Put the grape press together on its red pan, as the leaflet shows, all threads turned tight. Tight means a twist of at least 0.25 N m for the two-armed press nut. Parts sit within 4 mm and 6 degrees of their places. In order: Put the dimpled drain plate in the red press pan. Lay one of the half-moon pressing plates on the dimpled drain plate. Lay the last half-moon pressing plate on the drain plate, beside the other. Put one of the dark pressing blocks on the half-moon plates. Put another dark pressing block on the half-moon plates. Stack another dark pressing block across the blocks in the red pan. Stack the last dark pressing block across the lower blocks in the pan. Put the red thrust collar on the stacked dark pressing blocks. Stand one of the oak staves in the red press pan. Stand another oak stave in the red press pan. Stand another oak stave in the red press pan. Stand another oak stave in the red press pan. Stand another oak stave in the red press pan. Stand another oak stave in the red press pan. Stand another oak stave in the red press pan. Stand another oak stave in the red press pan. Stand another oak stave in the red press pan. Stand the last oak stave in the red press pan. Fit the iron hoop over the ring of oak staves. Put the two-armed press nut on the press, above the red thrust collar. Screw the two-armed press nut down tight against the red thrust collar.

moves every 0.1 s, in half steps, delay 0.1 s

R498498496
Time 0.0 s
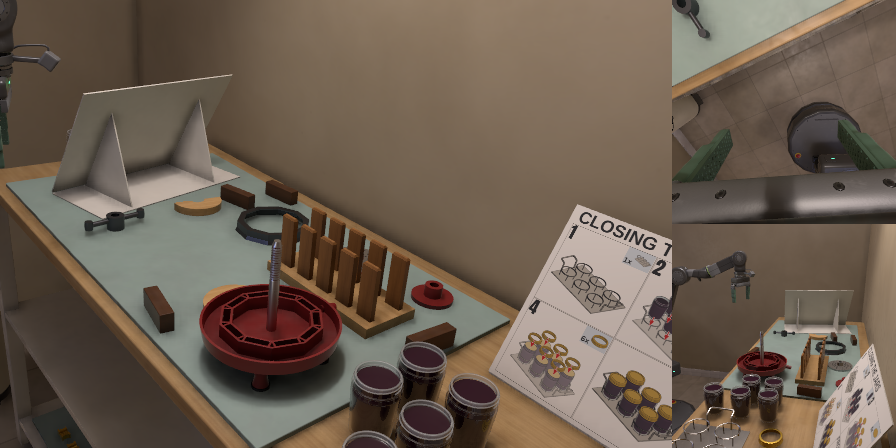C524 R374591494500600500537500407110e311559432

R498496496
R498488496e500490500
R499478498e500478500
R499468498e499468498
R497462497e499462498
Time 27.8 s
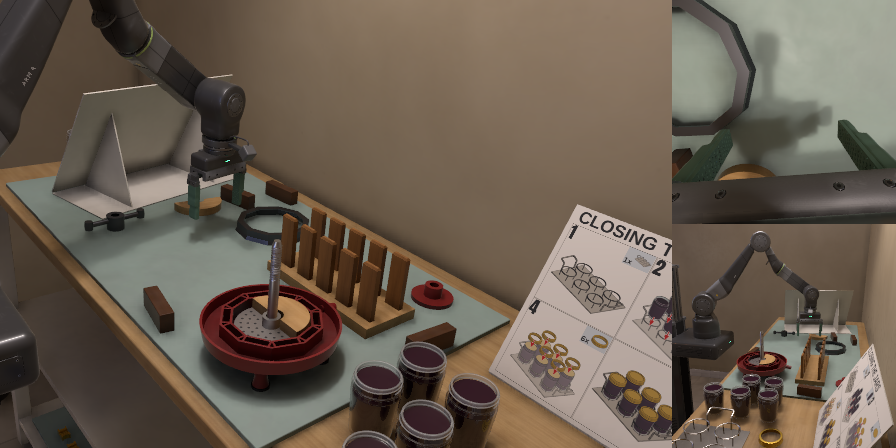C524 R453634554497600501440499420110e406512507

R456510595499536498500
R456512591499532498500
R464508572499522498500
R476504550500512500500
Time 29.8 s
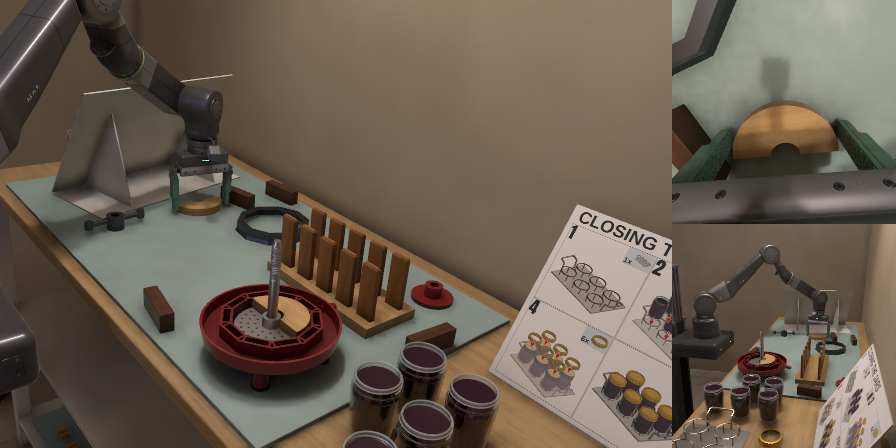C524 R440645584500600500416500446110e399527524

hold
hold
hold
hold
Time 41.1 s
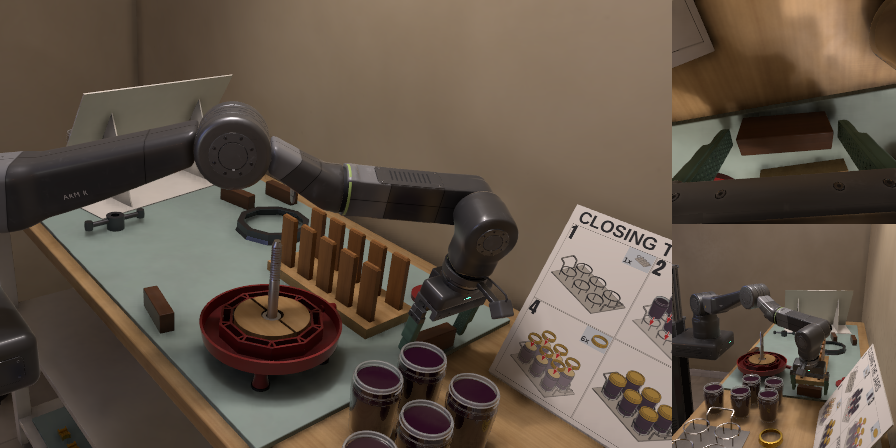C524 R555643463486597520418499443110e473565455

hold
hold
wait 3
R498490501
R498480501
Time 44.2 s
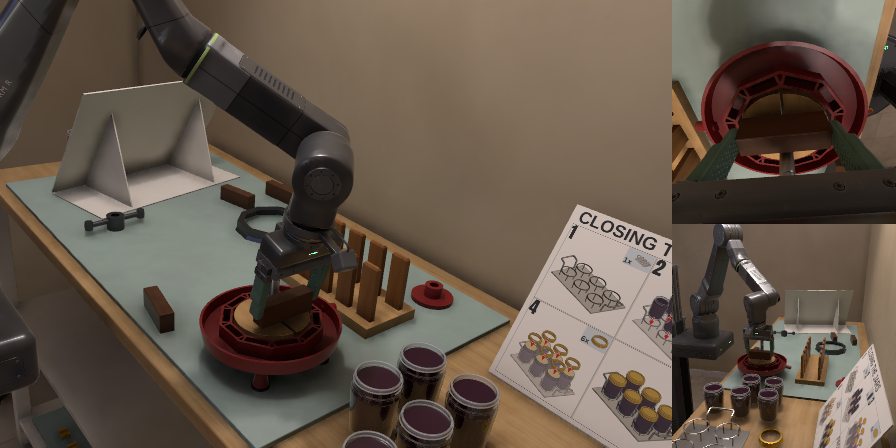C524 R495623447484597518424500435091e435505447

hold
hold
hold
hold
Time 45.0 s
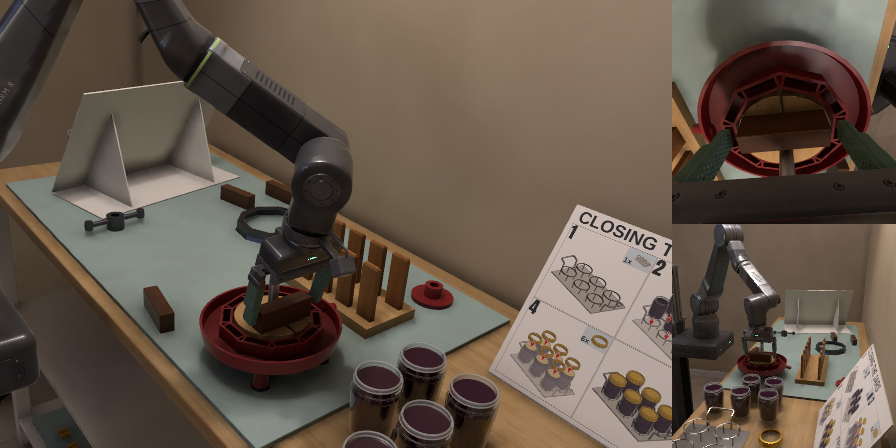C524 R495624447484597518424500435110e435505447

R490442502500488500500
R472430510500472500500
R450430521500456500500
R428458531500446500500
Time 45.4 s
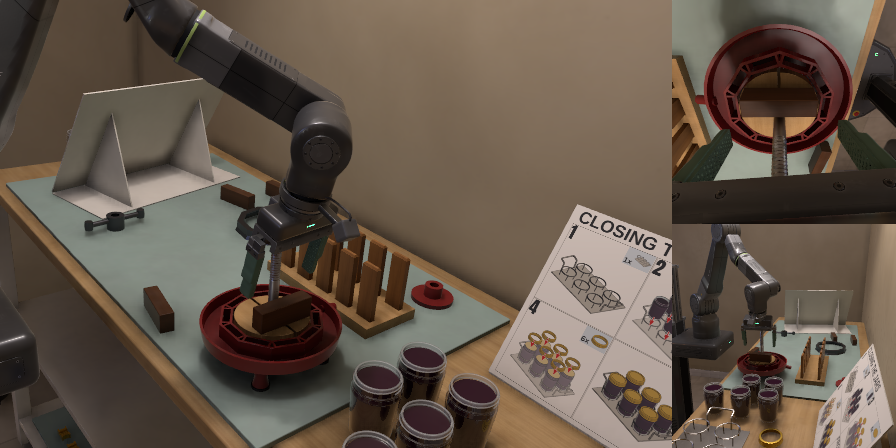C524 R492613448482597516432500427110e429501448

R414496537500440500500
R410524539500438500500
R411536536500436500500
R413542535500436500500
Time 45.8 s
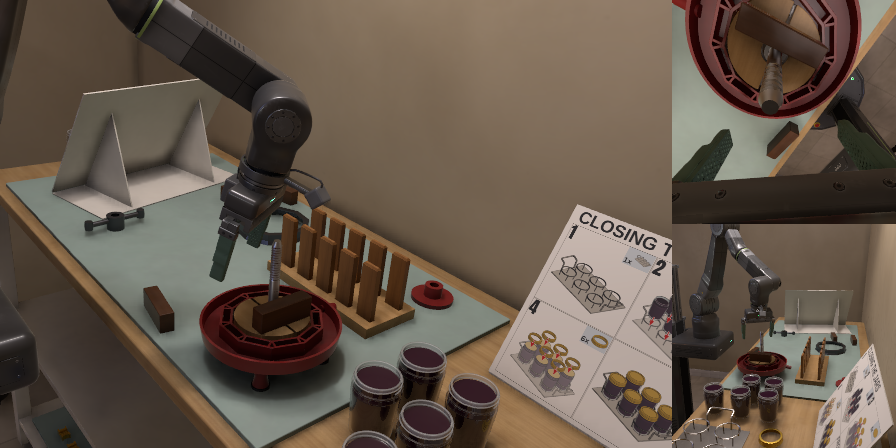C524 R473611457477597506474500403110e417494453

R416542537500436500500
R417544536500438500500
R419546535500440500500
R425550533500446500500
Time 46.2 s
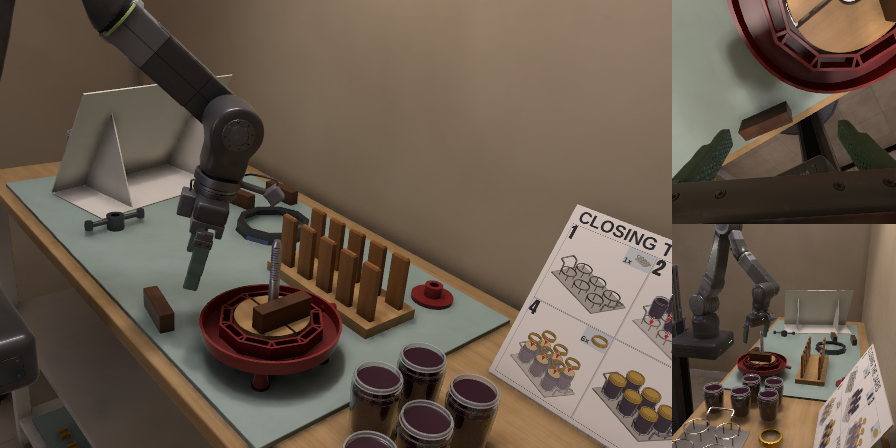C524 R456621465477597494521499402110e412493460

R436552528501456502500
R456548519501470502500
R475538508500484500500
R490520502
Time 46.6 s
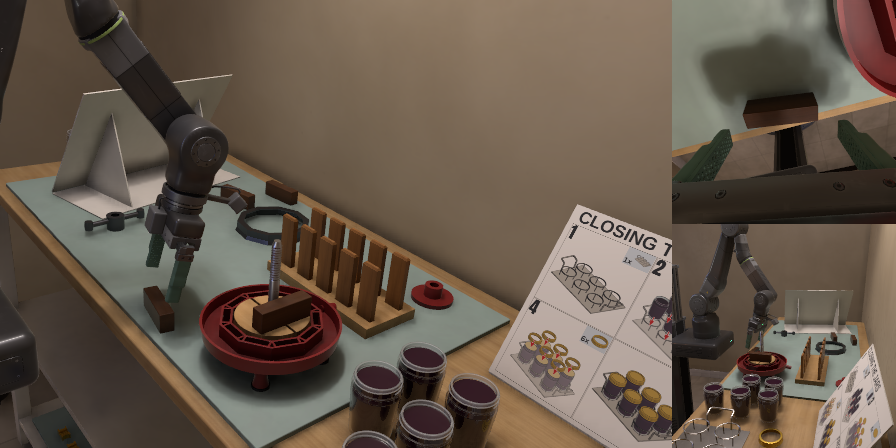C524 R445631470478597488547500412110e411494468

hold
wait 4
R499500498
hold
hold
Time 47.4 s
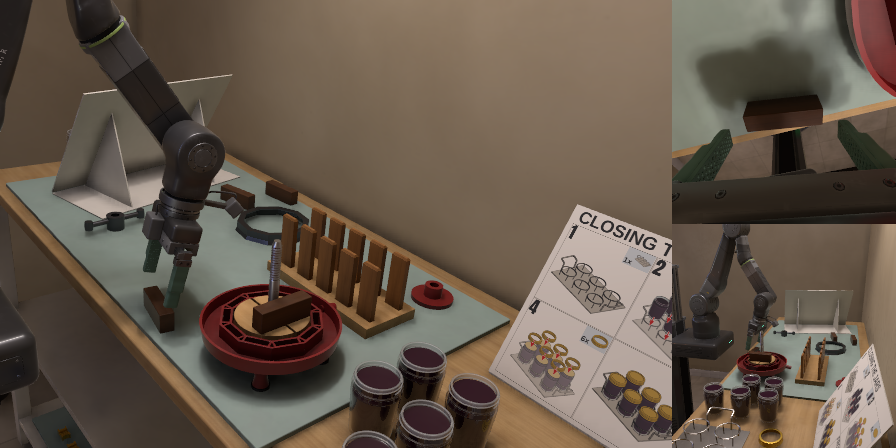C524 R444634470479597488549500413110e412495470

hold
R498514501500496500500
R496530502502494499500
R496534502
R497530499
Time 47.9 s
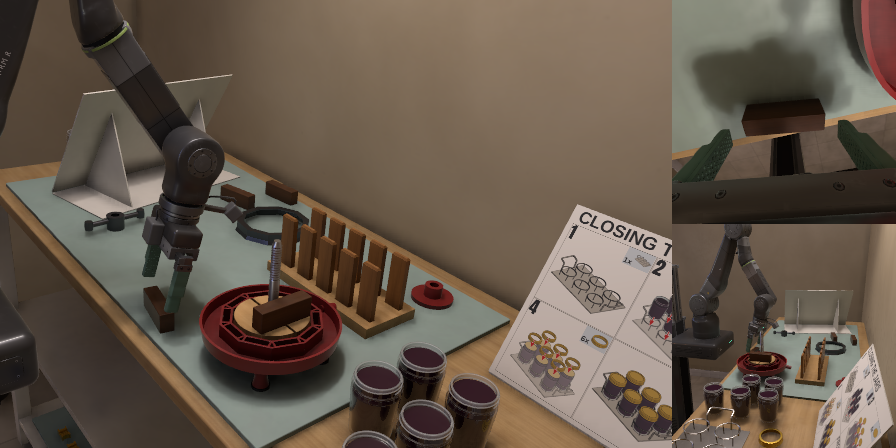C524 R444636470479597487551500414110e415497471

R499524498500500500500
R499516498
R498506501
hold
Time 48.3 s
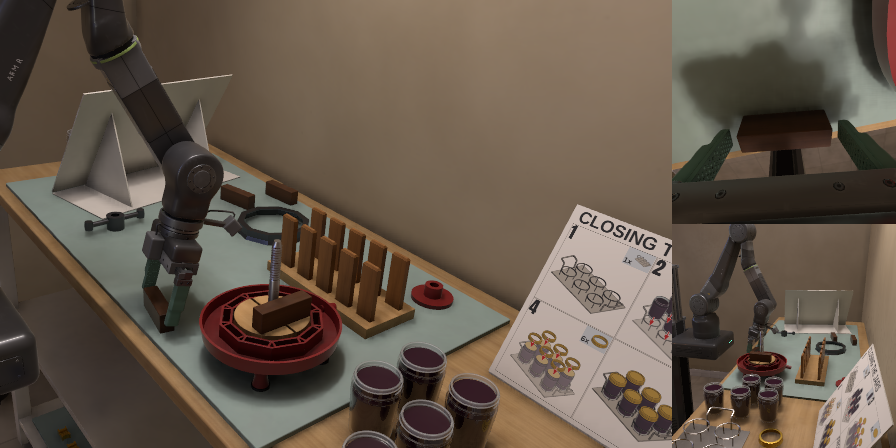C524 R444642471479597488552500414110e419500474

R497500499
R499500498500500500471
hold
hold
hold
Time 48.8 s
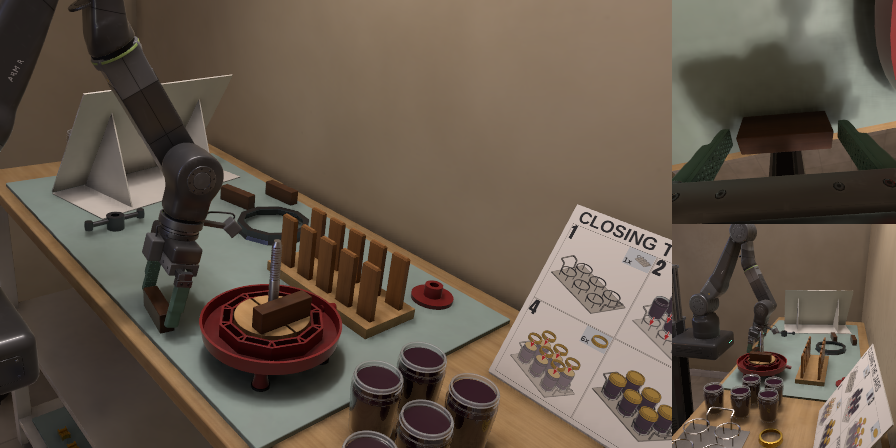C524 R444643471479597488552500414106e419501474

hold
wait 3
R497490499
R497482499
R497468499
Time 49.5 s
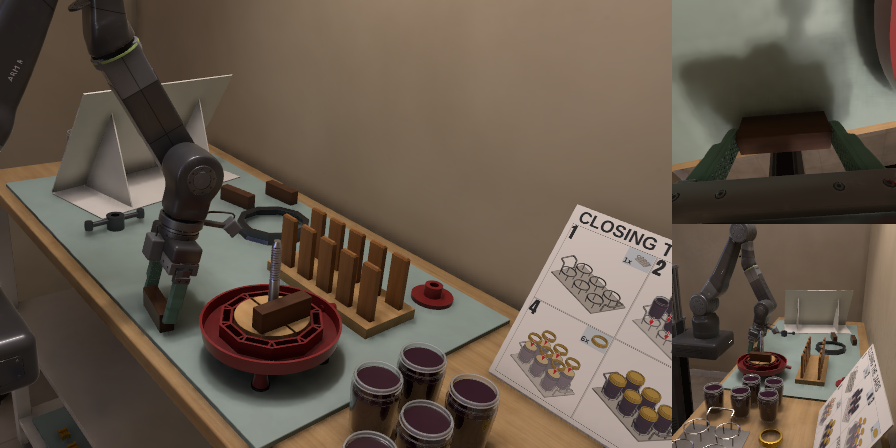C524 R444642471479597488552500414091e419500474

R500454500500496500500
R508436499500480500500
R519426498500458500500
R535430500500438500500
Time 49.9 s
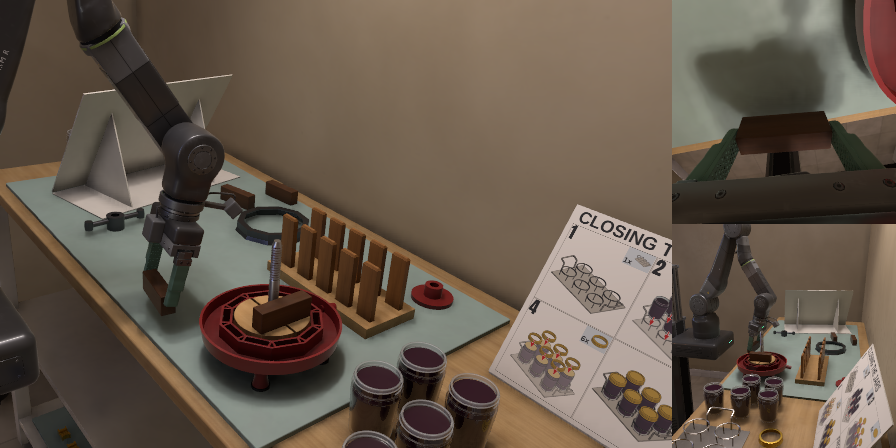C524 R444635471480597487554500416091e411495469

R554444503500426500500
R566462502500422500500
R571476502500420500500
R573486497499420498500
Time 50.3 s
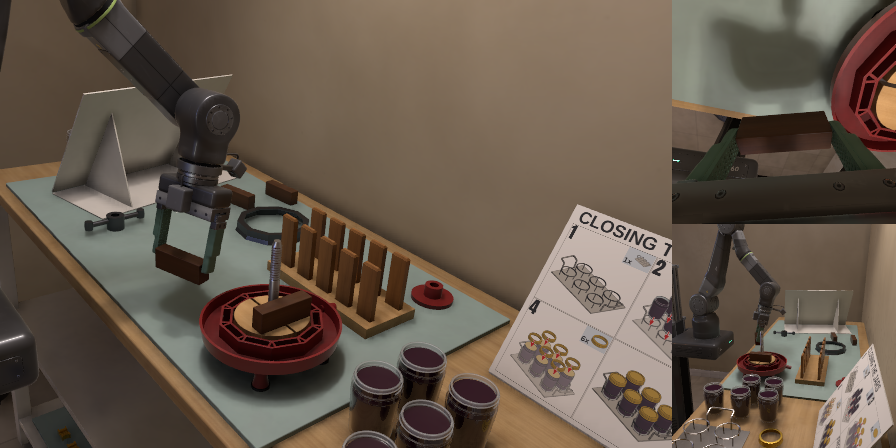C524 R453621471488597480587501450091e406492466

R573494488499420498500
R571498478500420500500
R570502470500420500500
R568506460499422498500
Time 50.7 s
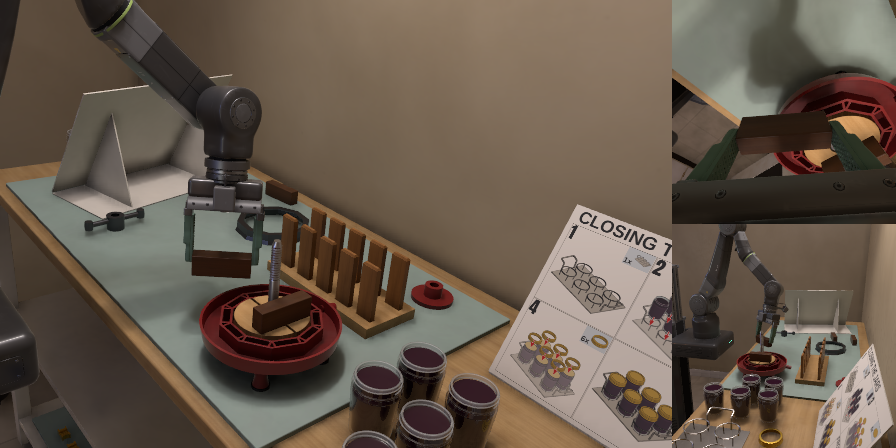C524 R471619468503597476599501515091e410493466

R563510455501426497500
R549510457501448497500
R533508466499470498500
R515504480500486500500
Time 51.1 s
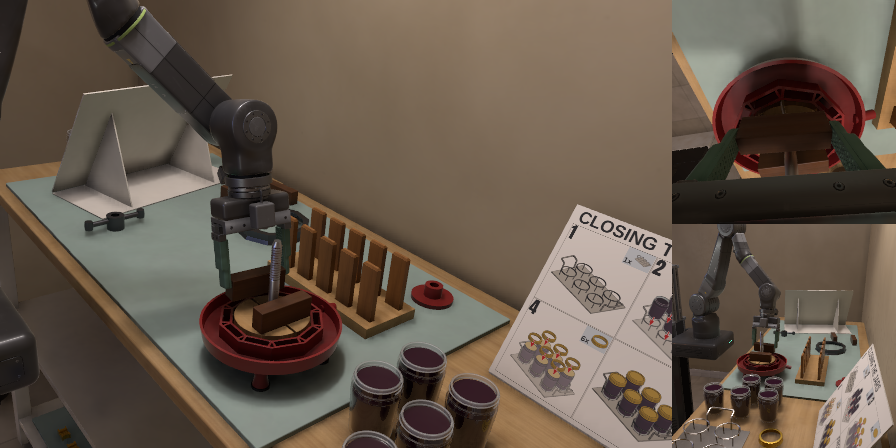C524 R484621459514597481579500561091e415495462

R504500494500496500500
hold
hold
hold
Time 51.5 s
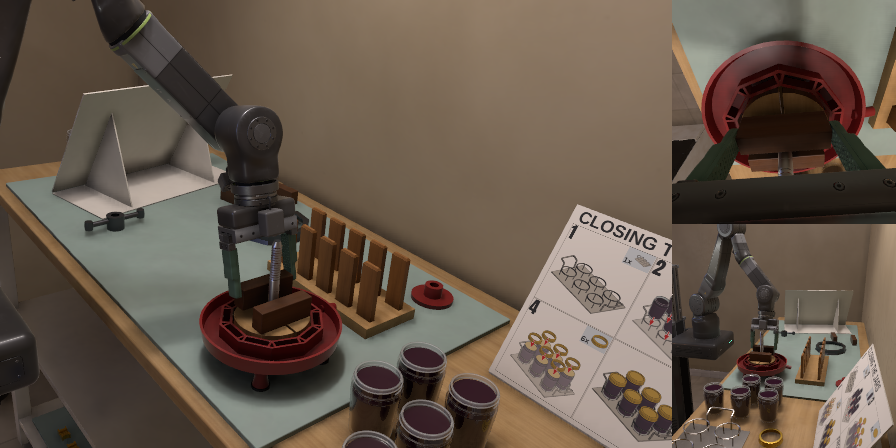C524 R487621457516597482575500566091e417495461

hold
R496498500
hold
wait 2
R499504498
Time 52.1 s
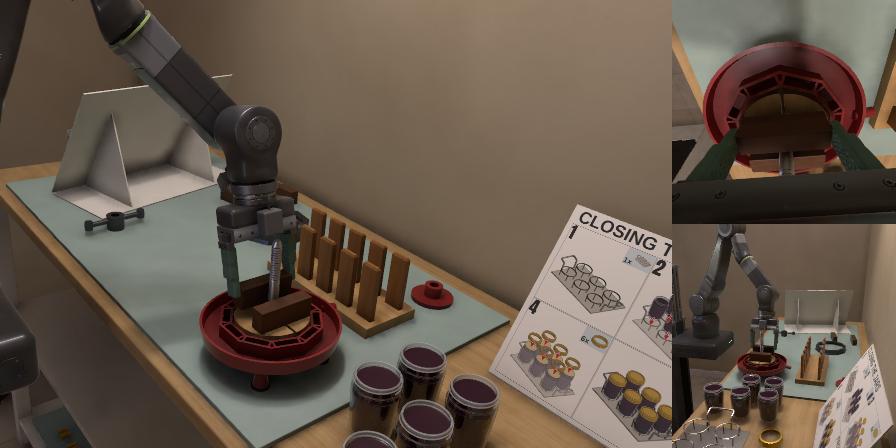C524 R486621457516597482576500566091e417495461

R500512496
R500516496499502498500
R499514498499502498514
R498508501
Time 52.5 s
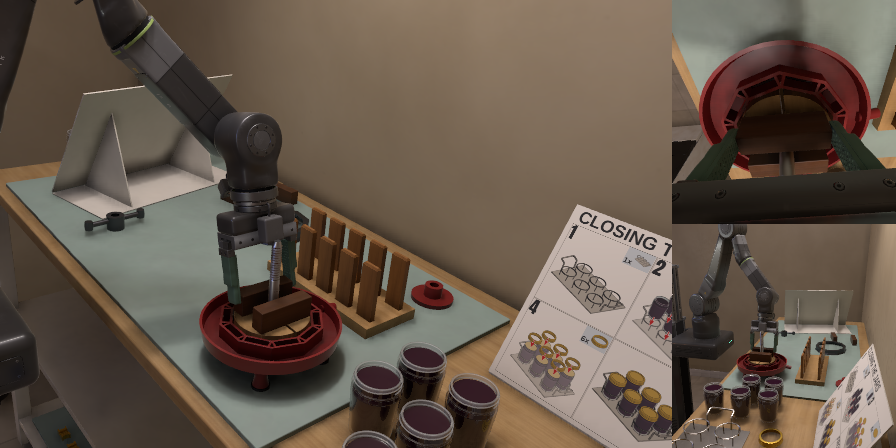C524 R487624456516597481576500565091e419496461

hold
hold
hold
hold
R497490499500500500505
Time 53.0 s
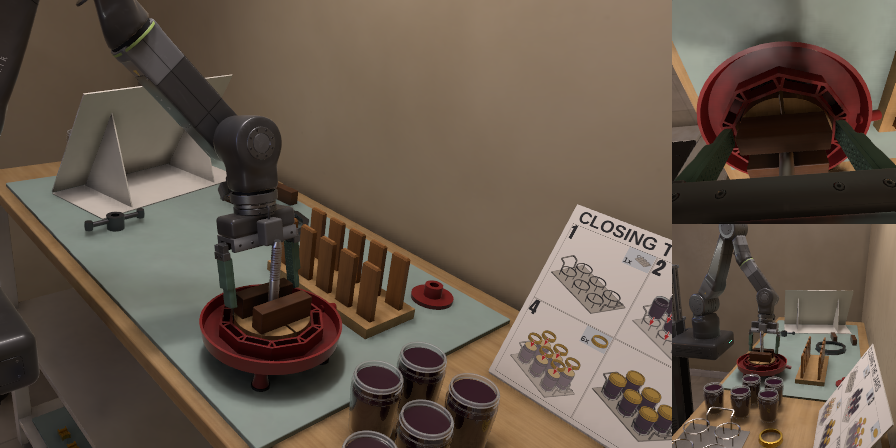C524 R487625457516597481576500565105e420497462

R498478501
R497458503502502499500
R495438509502504499500
R491422526503512501500
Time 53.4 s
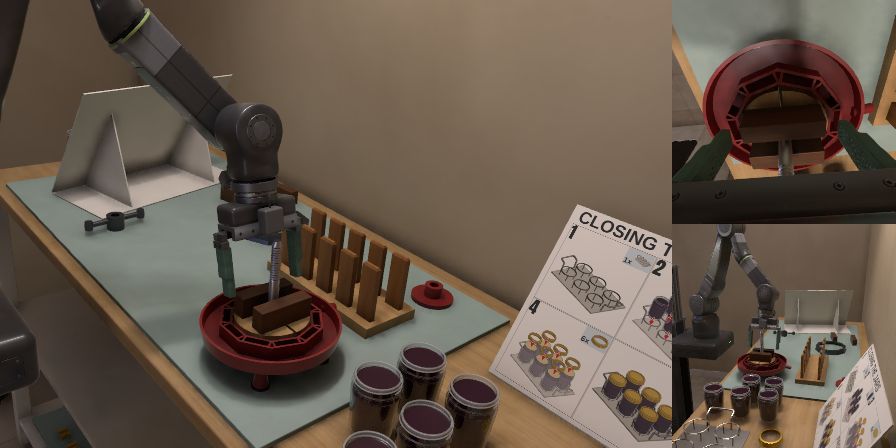C524 R487619457516597482577499564110e416495461

R487420549503518503500
R482442575503522503500
R479470592503524503500
R476496602503526503500
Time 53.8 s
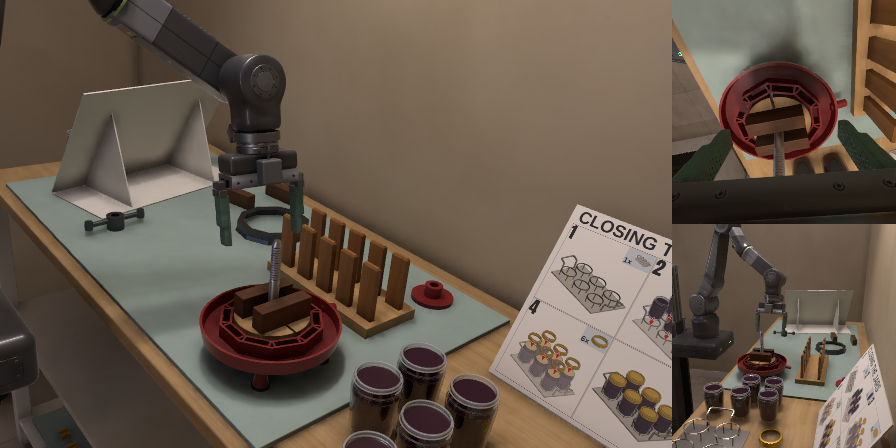C524 R484605469512598482585499553110e407491461

R475510604503526503500
R476518602505526502500
R476520602505528502500
R475520603507530501500
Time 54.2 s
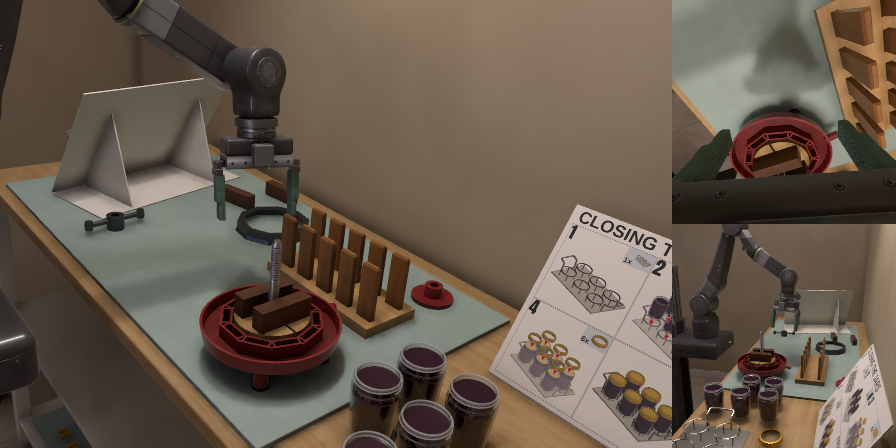C524 R479607492507598483594500535110e408493470

R477518604507528501500
R476518602507528501500
R476520602507530501500
R476518602507530501500
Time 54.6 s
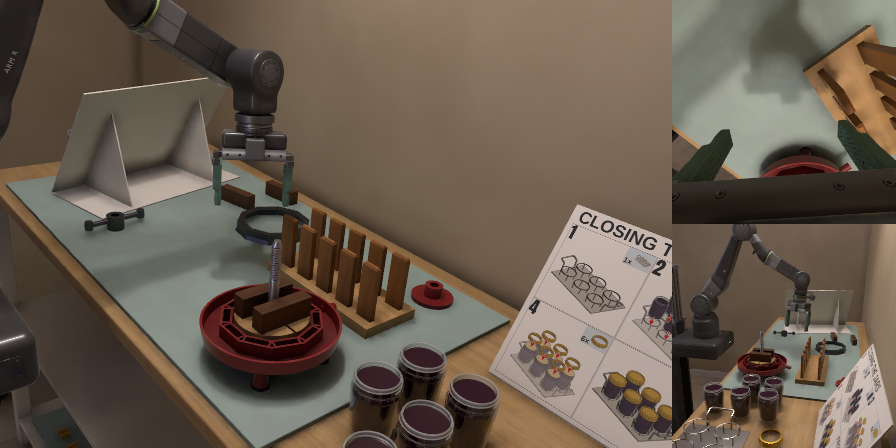C524 R475611514503599486599499514110e410498481

R477518604507530501500
R477518604506530499500
R476520602506530499500
R478520601508530499500
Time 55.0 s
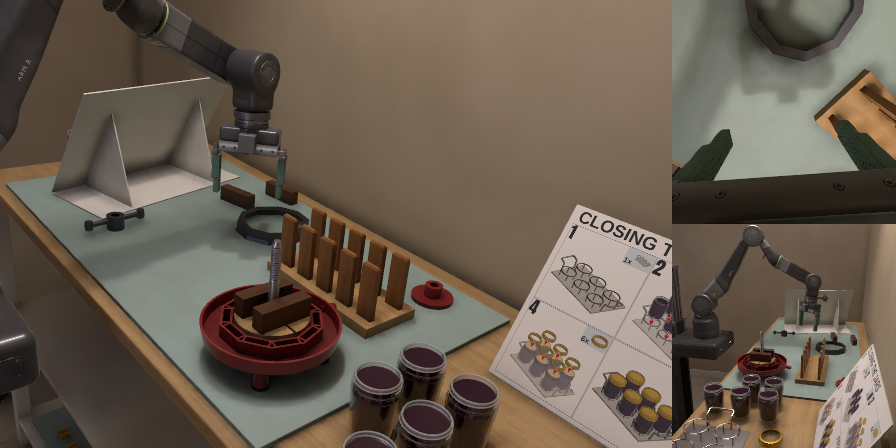C524 R471615534500599489600500494110e411505493

R478518601508530499500
R479518603506528499500
R479518603506528499500
R479520603506526498500
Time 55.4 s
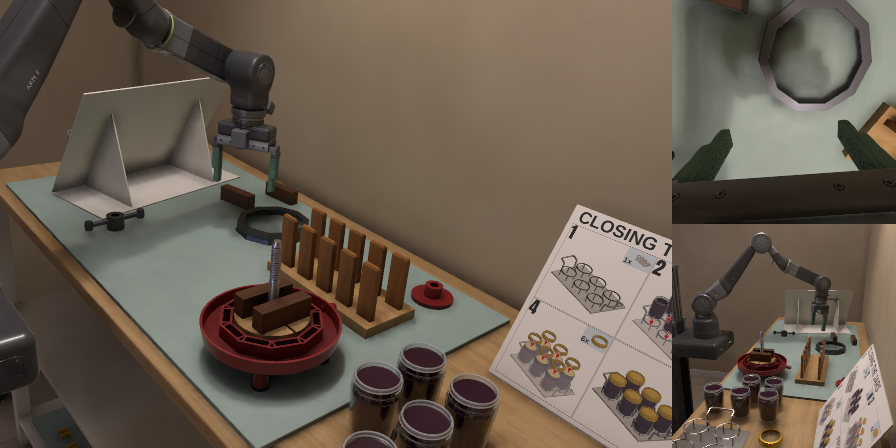C524 R466620560499600494595500470110e410513505

R478518601506526498500
R478520601506524498500
R479522598506524498500
R482528595506522498500
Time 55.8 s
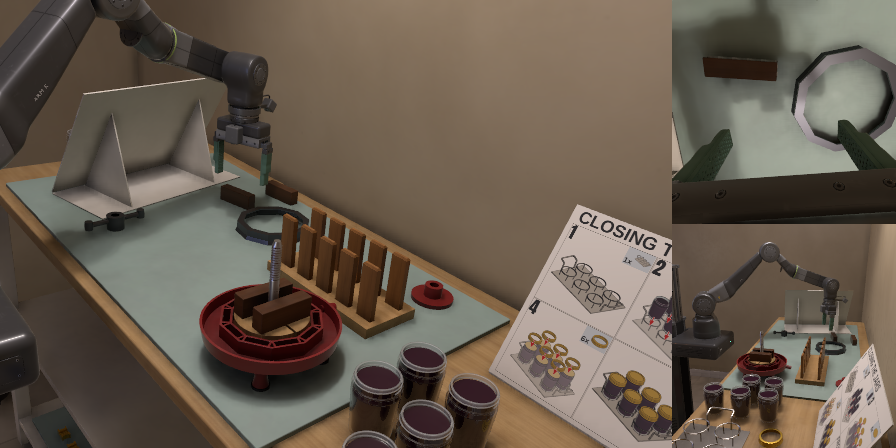C524 R462625582499600497588499452110e409524517

R483534586506518498500
R488536558504512498500
R493532529502508499500
R498518510
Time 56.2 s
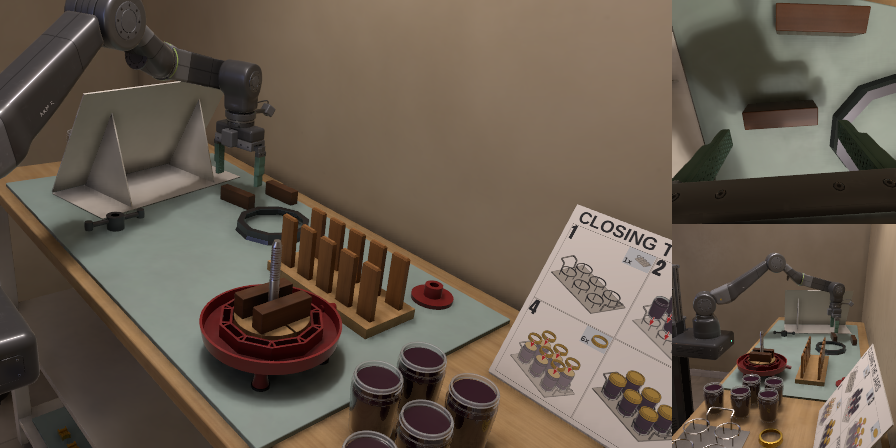C524 R459631597501600499582499442110e408538528

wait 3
R501498497
hold
R501506497
R500520496503500501500
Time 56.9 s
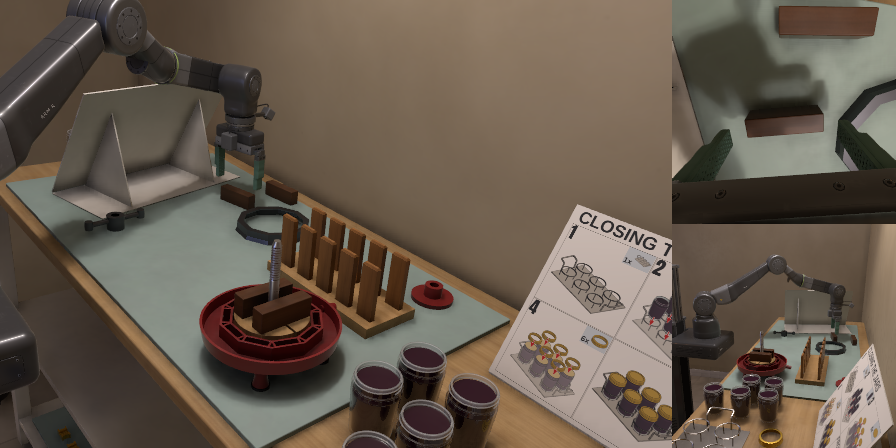C524 R459634599501600500581499441110e408540529

R500530496
R501532497
R501526497
R501518497500500500500
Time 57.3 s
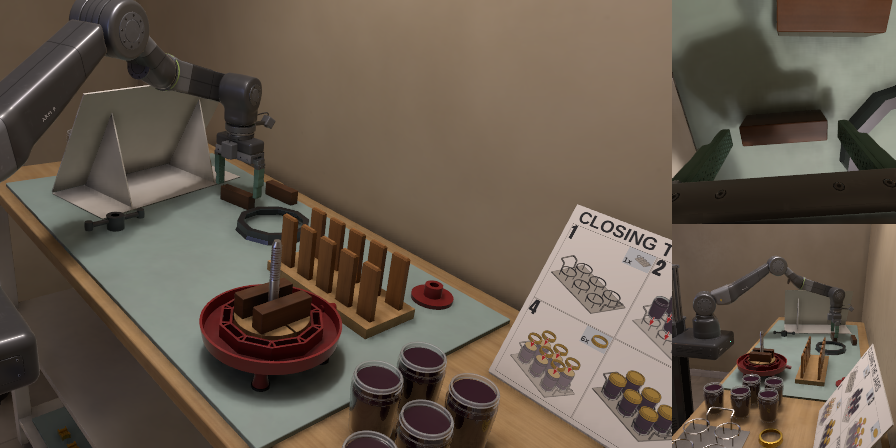C524 R459640599500600501581500441110e409542530

R498510496
R498504496
hold
hold
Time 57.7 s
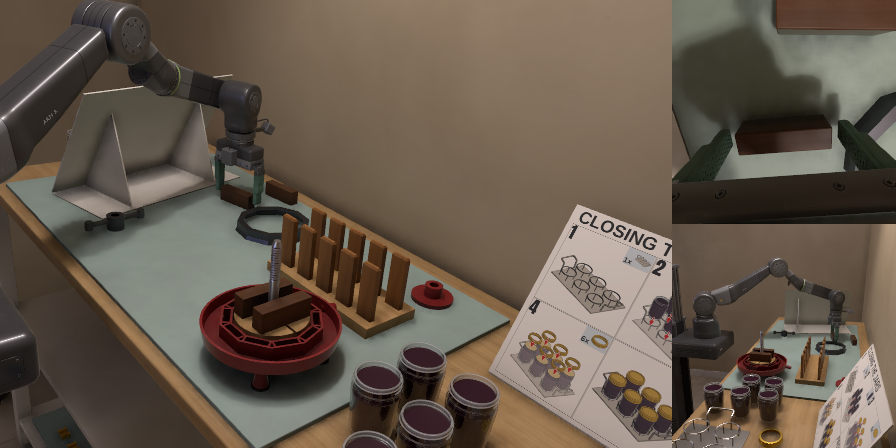C524 R459643599500600500581500441110e409544531

R501498497500500500471
hold
hold
hold
hold
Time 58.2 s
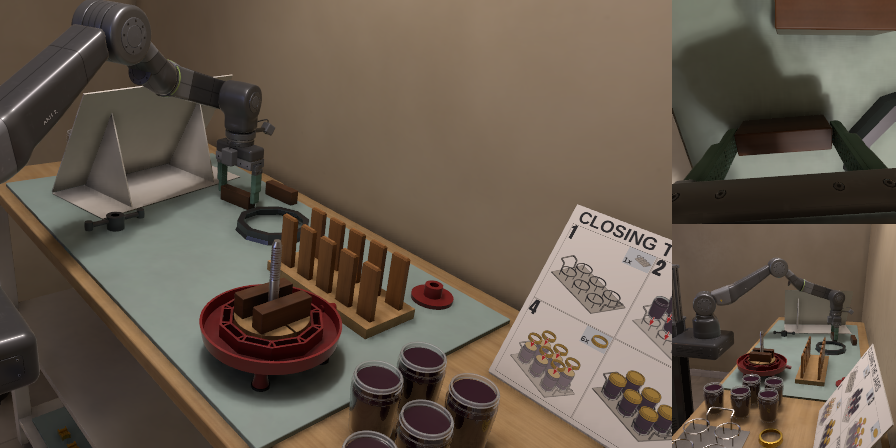C524 R459643599500600500581500441091e409544531

R499496498
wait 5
R502498495
hold
hold
hold
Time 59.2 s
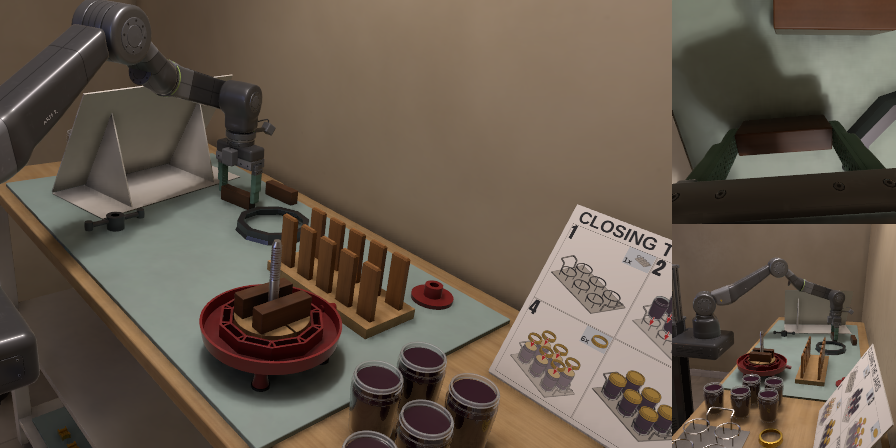C524 R459643599500600500581500441091e409544530

R499488498
R501478497
R500466496
R500454496
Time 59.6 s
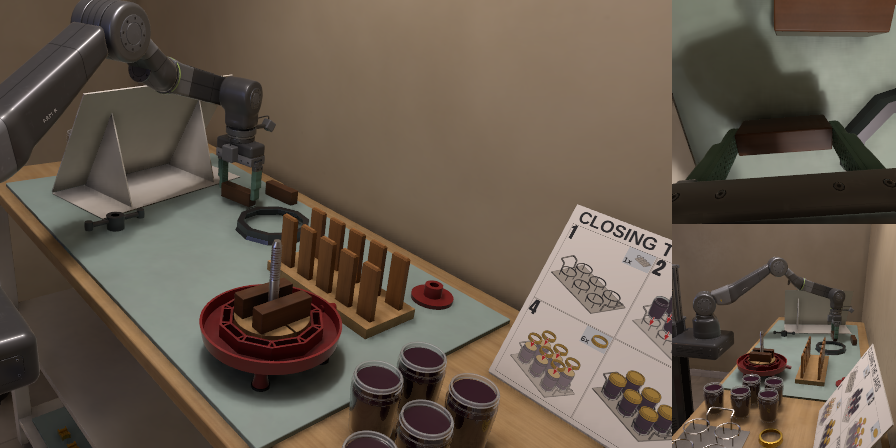C524 R459640599500600500581500441091e409543530

R501432493
R504414483500502500500
R508406464500504500500
R513410444
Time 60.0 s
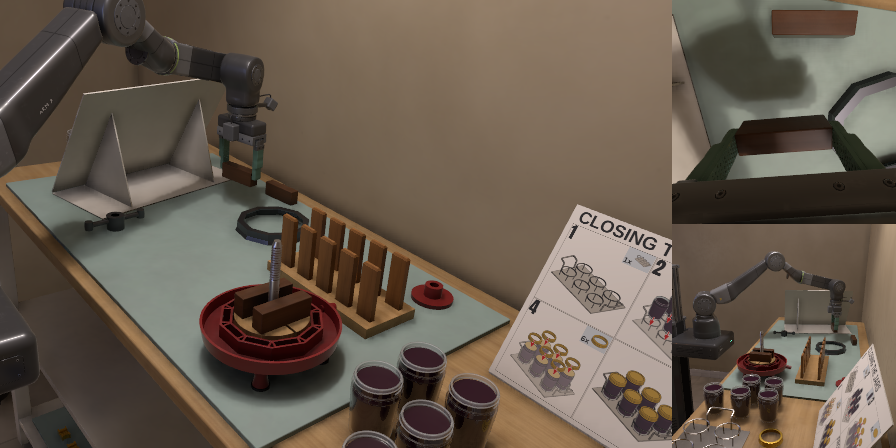C524 R460625596500600500580500440091e408536526

R521428423500504500500
R525448406500504500500
R527468397500504500500
R527480392500504500500
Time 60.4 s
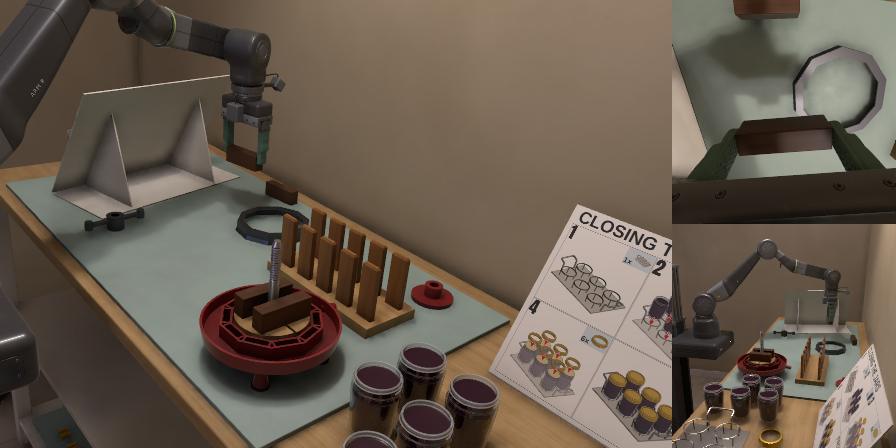C524 R464612582500600501578500438091e408521514

R527488392498506501500
R527488392
R527488392500504500500
R529486391500506500500
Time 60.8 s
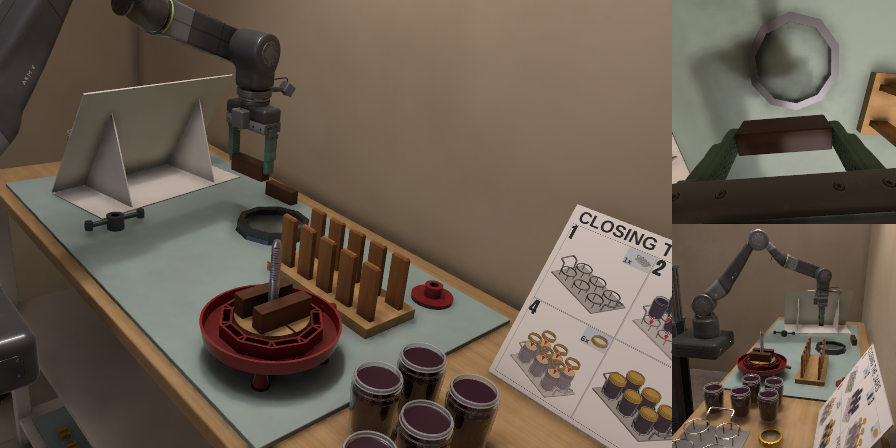C524 R470609556500600501576500435091e409510501

R529486391498506501500
R527488392498506501500
R527488392
R527486392499504498500
